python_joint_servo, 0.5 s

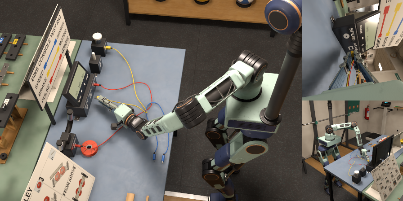R joints -57 79 -36 97 85 -49 -97, 674 68 54, 84 -54 -10, 12 1 99, 11. Torso joints 395. Base. Camera 207 1069 1523, 13 -57 -81, -99 -17 -4
arm.servo_j([-0.994, 1.374, -0.622, 1.693, 1.477, -0.856, -1.687])
arm.gripper.move(0.011)
torso.move(0.395)
base.move(0.000, 0.000, 0.000)

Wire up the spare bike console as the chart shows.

arm.servo_j([-0.938, 1.402, -0.639, 1.643, 1.427, -0.822, -1.658])
arm.gripper.move(0.000)
